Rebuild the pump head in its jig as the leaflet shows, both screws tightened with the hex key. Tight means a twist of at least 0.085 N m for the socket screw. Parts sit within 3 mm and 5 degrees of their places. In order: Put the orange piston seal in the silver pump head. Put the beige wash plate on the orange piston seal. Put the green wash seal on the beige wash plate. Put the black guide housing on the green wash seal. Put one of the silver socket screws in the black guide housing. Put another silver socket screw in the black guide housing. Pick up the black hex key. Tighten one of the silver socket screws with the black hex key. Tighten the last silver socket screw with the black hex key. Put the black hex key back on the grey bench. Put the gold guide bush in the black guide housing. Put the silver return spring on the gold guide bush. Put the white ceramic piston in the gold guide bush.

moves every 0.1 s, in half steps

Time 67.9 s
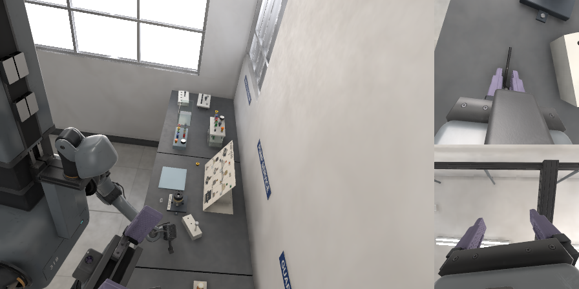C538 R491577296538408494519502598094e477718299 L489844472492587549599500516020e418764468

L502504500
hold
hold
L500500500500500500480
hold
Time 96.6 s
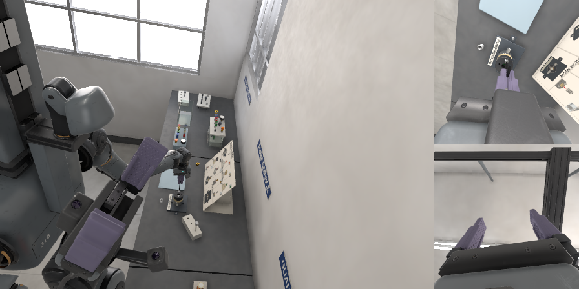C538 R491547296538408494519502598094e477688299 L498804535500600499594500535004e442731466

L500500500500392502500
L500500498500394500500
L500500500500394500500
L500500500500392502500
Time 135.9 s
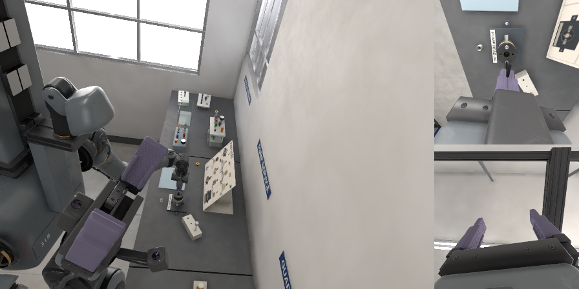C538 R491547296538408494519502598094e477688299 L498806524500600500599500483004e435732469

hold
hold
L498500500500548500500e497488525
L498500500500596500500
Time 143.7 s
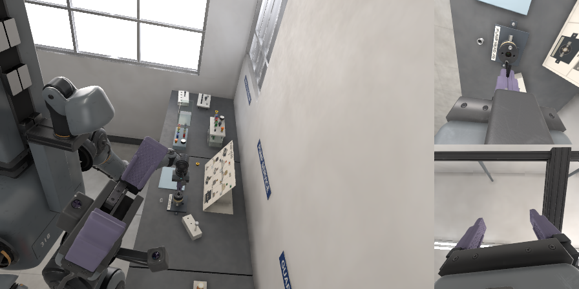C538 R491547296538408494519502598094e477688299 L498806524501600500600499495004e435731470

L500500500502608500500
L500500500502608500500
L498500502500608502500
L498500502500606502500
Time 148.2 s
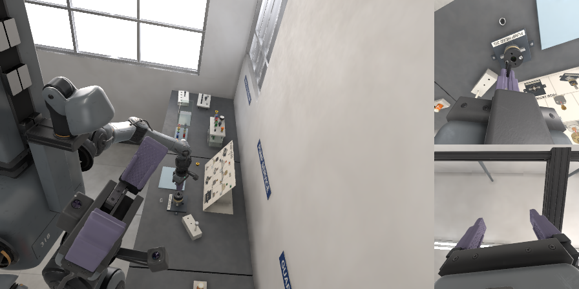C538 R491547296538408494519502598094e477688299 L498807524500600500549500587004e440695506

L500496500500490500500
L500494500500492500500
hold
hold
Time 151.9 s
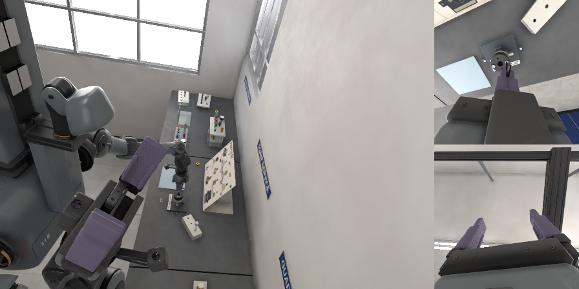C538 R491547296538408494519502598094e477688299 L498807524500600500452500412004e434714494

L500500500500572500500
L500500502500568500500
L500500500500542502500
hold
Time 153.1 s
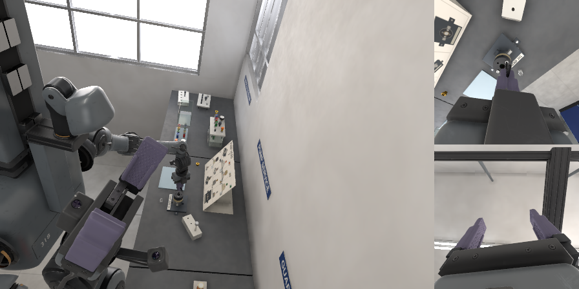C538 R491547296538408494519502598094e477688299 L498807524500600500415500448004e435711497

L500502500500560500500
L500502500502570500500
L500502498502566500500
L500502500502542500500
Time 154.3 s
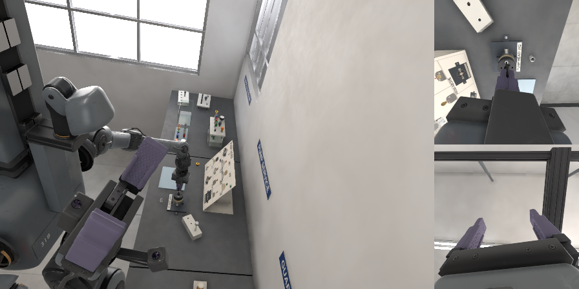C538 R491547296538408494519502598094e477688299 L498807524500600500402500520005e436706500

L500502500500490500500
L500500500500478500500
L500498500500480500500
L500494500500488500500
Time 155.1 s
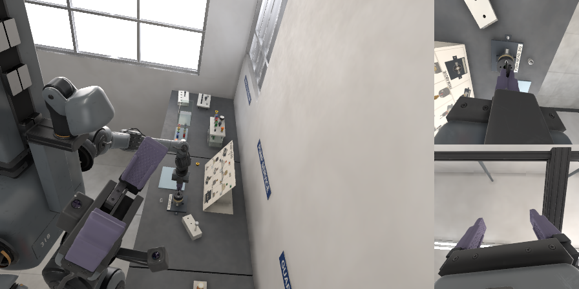C538 R491547296538408494519502598094e477688299 L498806524500600500400500507004e435707500

L502480500500494500500
L507480493500464500500
L512488481500434500500
L517498472500414500500
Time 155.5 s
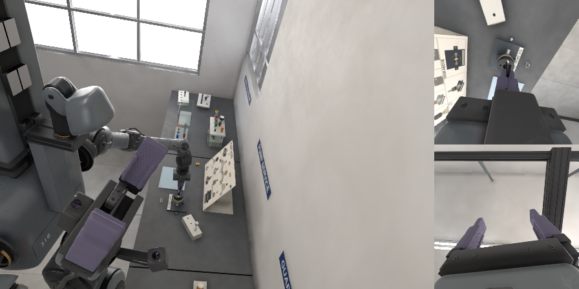C538 R491547296538408494519502598094e477688299 L499802522500600500402500481004e434708499

L522504469500404500500
L522508469500400500500
L522510469500400500500e510538461
L520512469500400500500e510540457
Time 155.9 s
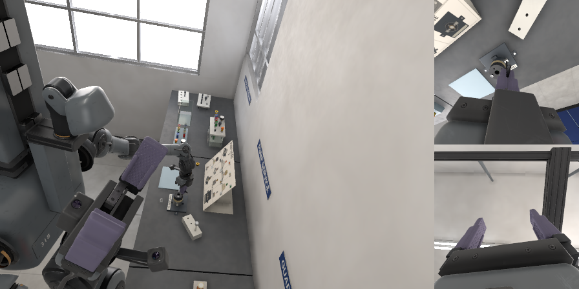C538 R491547296538408494519502598094e477688299 L504804516500600500442500418004e436715492

L522514469500400500500e510536457
L521514471500400500500
L521514471500400500500
L521516471500400500500
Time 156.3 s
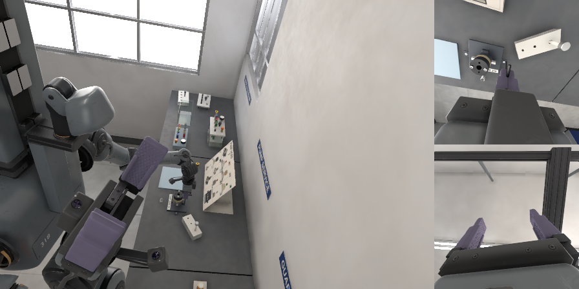C538 R491547296538408494519502598094e477688299 L509807509500600500516500401004e439723483

L521518471500400500500
L521520471502400500500
L521520471502400500500
L519520474500400500500
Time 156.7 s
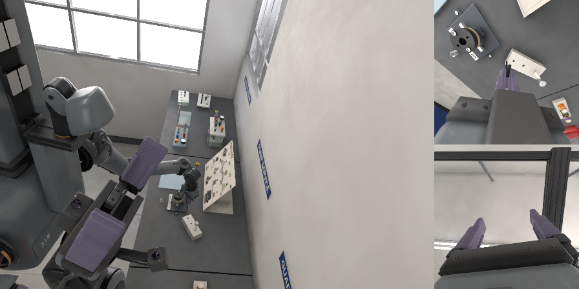C538 R491547296538408494519502598094e477688299 L513811502500600500581500441004e441729471

L516522476500404500500
L513522483502420500500
L508518490502440500500
L504510497502468498500
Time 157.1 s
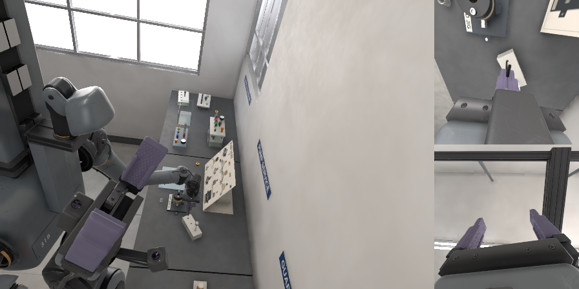C538 R491547296538408494519502598094e477688299 L516816499500600500600500499004e442733463

hold
L498500500500500500500
hold
L502502500
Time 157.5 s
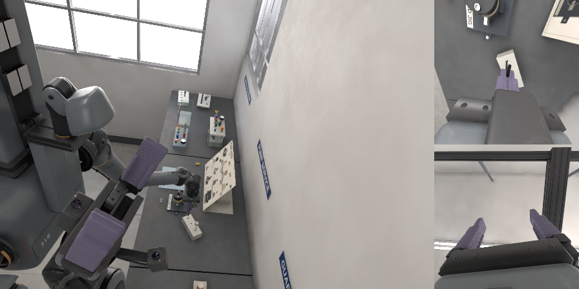C538 R491547296538408494519502598094e477688299 L516816498500600500600500503004e441733463

L503512495
L502520491
L501520494
L500514498
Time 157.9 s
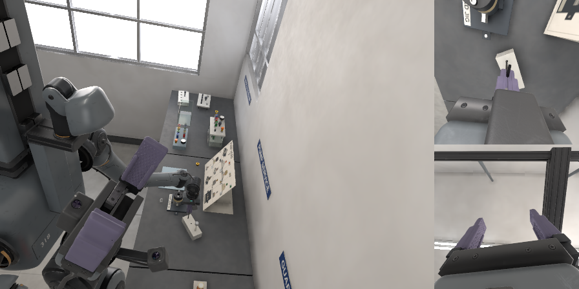C538 R491547296538408494519502598094e477688299 L516820497500600500600500503004e442733463

hold
hold
hold
L502512500
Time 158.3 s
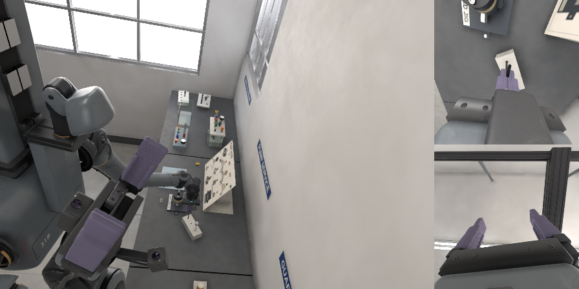C538 R491547296538408494519502598094e477688299 L516820497500600500600500503004e442732463

L502522500
L500526500
L500528500
L500524500
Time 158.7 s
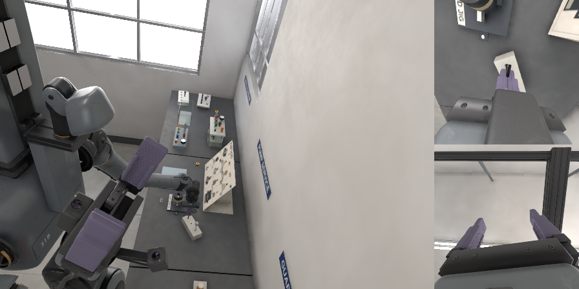C538 R491547296538408494519502598094e477688299 L517827497500600500600500503004e445731464

L500516500500500500519
hold
hold
L500500500
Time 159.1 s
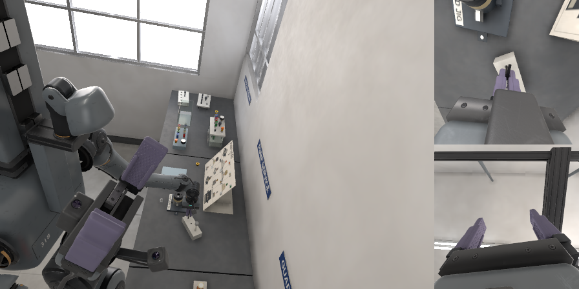C538 R491547296538408494519502598094e477688299 L517828497500600500600500503015e446731465

hold
hold
L500494500
L500470500
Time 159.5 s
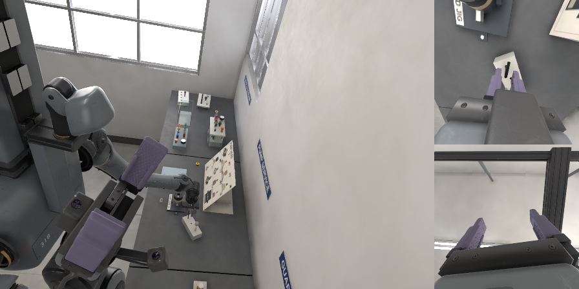C538 R491547296538408494519502598094e477688299 L517827497500600500600500503023e446731465

L498450502502504500500
L491456504513520493500
L487474505526538489500
L480490500534552485500
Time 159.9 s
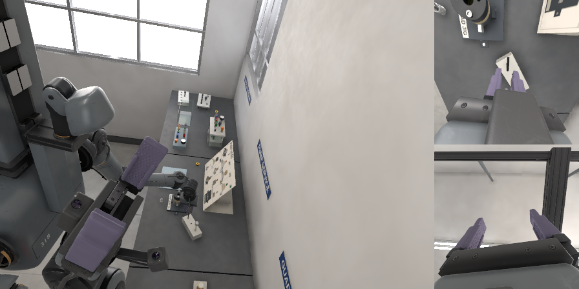C538 R491547296538408494519502598094e477688299 L515818498508599513598495482023e434734465

L482494500537560482500
L480498500539562482500
L481500498539560480500
L481502498539560480500
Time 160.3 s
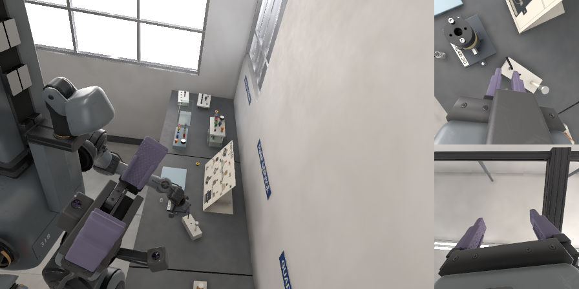C538 R491547296538408494519502598094e477688299 L510818498533589533578494438023e414728480

L482504500537562480500e470442573
L486508501529562472500e479450555
L488514502521560463500e480470531
L490520500516560460500
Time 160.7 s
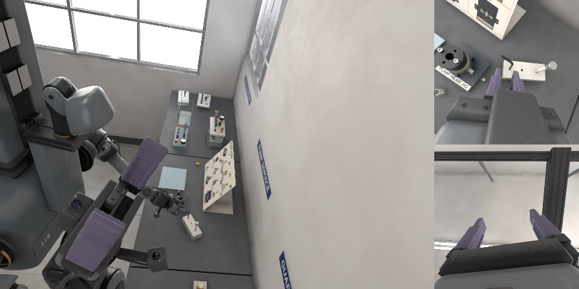C538 R491547296538408494519502598094e477688299 L507821498566571526540497408023e409718492

L498522500514560458500
L509524502511552463500
L516528501509542472500
L536530499505524485500
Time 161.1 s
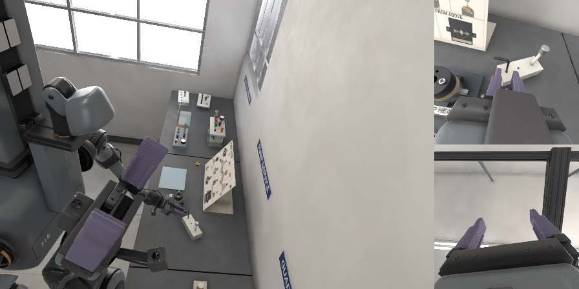C538 R491547296538408494519502598094e477688299 L509827498586551503504500400023e413723486

L549530498
L536518499
L510508500498500500477
hold
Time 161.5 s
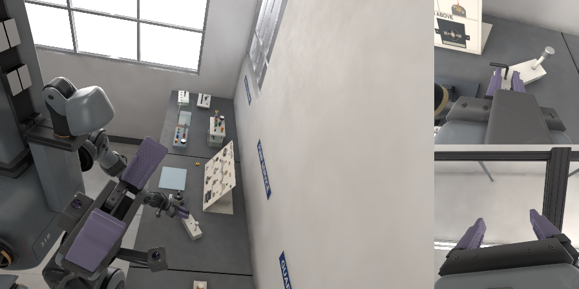C538 R491547296538408494519502598094e477688299 L515830498587550502502500400023e421728480

L500500500
hold
hold
hold
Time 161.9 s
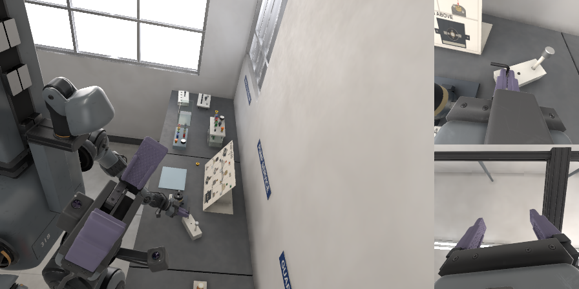C538 R491547296538408494519502598094e477688299 L515830498587550502503499400005e421728480

hold
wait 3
L500478500
L500458500
L498450502
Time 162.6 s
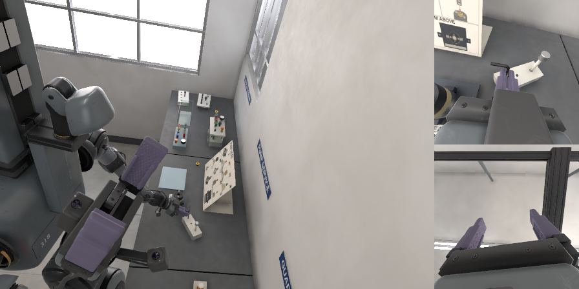C538 R491547296538408494519502598094e477688299 L515825498587550502503500400005e418725485

L500454498501504504500
L490466482503522524500
L478480462505544546500
L463506446511558563500
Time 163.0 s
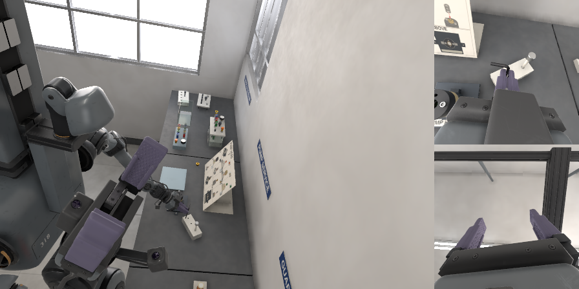C538 R491547296538408494519502598094e477688299 L513818494576565490486501401005e417710500

L447532439518564570500
L443544442529566570500
L443546452538566566500
L448546457547568560500
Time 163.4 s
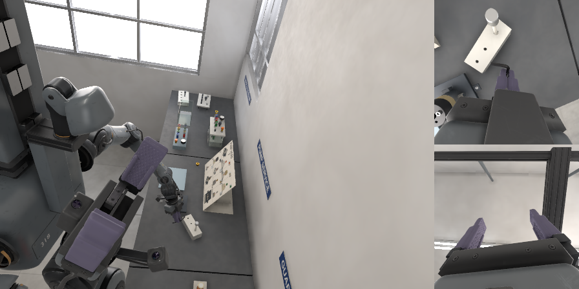C538 R491547296538408494519502598094e477688299 L501826482526595482440501420005e434703503

L453546461552568555500
L460546465558566545500
L465544470563566538500
L473542477563562528500
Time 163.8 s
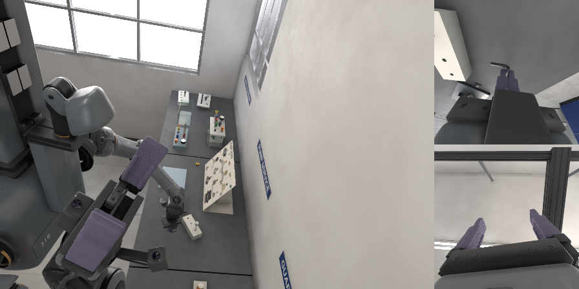C538 R491547296538408494519502598094e477688299 L491836475491597522408500460005e451715486

L488538482557552517500
L496532491535532509500
L501524496513512503500
L502514502
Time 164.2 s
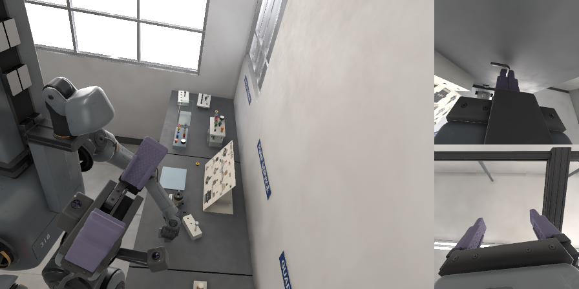C538 R491547296538408494519502598094e477688299 L489843472492587549401500485005e457723470

L502510498
hold
hold
hold
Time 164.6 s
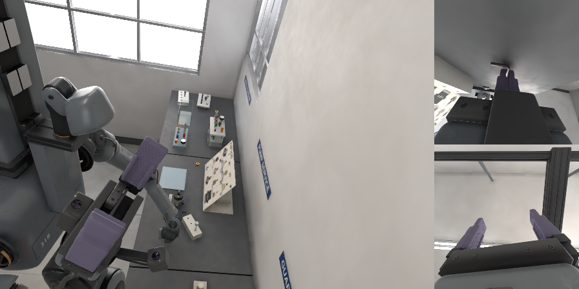C538 R491547296538408494519502598094e477688299 L490845472492587549401500485005e457723468

hold
hold
L500500500500500500516
hold
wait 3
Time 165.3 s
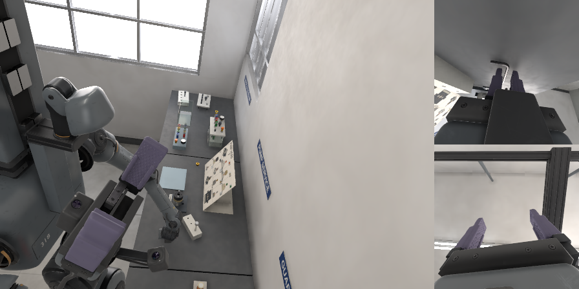C538 R491547296538408494519502598094e477688299 L490845472492587549401500485021e457723468

hold
L500492500
L500476500
L504460522502506500519e502476538
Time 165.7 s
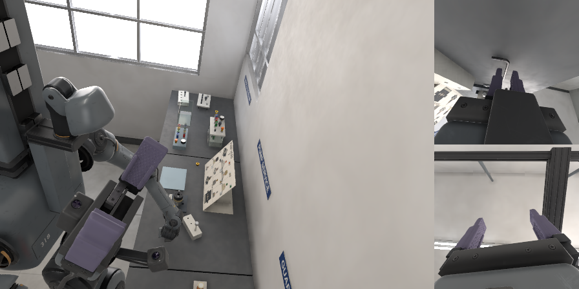C538 R491547296538408494519502598094e477688299 L490841472493587549401500485021e457722471

L511450555506516499500
L518442588508524500500
L522440606509528502500
L525440613508532500500
